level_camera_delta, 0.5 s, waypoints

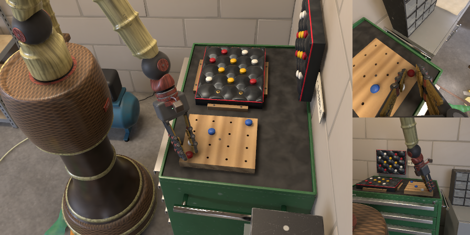R -60 870 651, 24 87 -44, -88 0 -48, 30. Camera 899, -8 74 67, 99 11 0

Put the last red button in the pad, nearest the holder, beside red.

R501502501500500500470
